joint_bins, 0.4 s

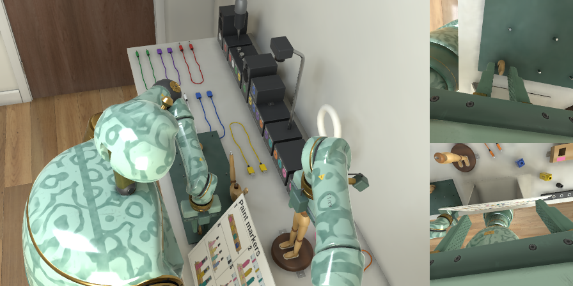R joints 136 33 -101 103 -94 115 -150, 411 -131 455, 0 0 -100, 0 -100 0, 110. L joints 75 49 -113 129 77 -85 19, 291 194 45, 0 0 -100, 100 -9 0, 24. Torso joints 338. Base. Camera 1 -618 1322, 26 64 -72, 94 -33 4

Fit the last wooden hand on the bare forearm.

128 128 128 128 128 128 128 255 119 125 127 117 117 136 123 55 128 128 128 128
